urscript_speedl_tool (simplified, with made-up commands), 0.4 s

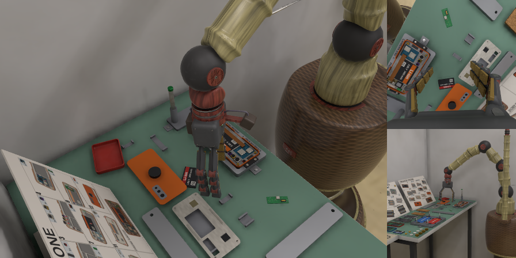R 27 653 484, 9 99 -11, -26 -8 -96, 102. Base. Camera 1567, -3 72 69, 100 4 0

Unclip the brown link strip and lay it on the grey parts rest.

speedl(in_tool([0.011, -0.184, -0.012, -0.01, -0.55, -0.96]), a=5)
rq_move(58)
set_base([0.000, 0.000, 0.000])
